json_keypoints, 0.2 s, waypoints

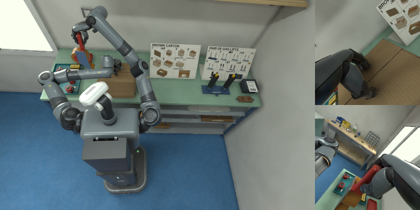R 539 203 1307, -7 21 -98, 8 98 20, 16, tips 18 28 123, 25 60 125, 6 61 125, -13 51 119. L 542 14 1049, 1 0 -100, -98 18 -1, 58, tips 16 -10 123, 27 -83 124, 6 -86 124, -16 -86 121. Base. Camera -324 -156 2044, 49 -10 -86, -6 -100 8
{"right": {"points": [547.3, 178.3, 1424.3, 537.8, 185.6, 1303.6, 540.8, 220.6, 1310.8], "thumb": [17.7, 28.2, 123.4], "index": [24.6, 59.9, 125.3], "middle": [5.6, 61.2, 124.9], "ring": [-12.9, 50.9, 119.2]}, "left": {"points": [540.9, 13.8, 1169.1, 503.3, 21.2, 1048.9, 579.9, 6.9, 1049.3], "thumb": [15.7, -9.8, 123.0], "index": [26.8, -82.6, 124.5], "middle": [5.6, -85.9, 124.0], "ring": [-16.1, -86.2, 120.8]}, "base": [0.0, 0.0, 0.000]}

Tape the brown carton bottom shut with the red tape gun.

{"right": {"points": [548.3, 209.2, 1352.9, 539.7, 213.3, 1232.8, 541.4, 234.2, 1235.3], "thumb": [22.8, 60.8, 109.8], "index": [22.7, 36.0, 114.3], "middle": [5.6, 49.1, 119.1], "ring": [-13.1, 51.7, 119.2]}, "left": {"points": [541.2, 14.1, 1158.0, 501.7, 21.8, 1037.9, 581.9, 8.5, 1038.2], "thumb": [16.6, -8.0, 123.4], "index": [26.9, -85.5, 124.7], "middle": [5.6, -86.4, 124.2], "ring": [-16.4, -85.8, 120.8]}, "base": [0.1, 0.0, -0.001]}
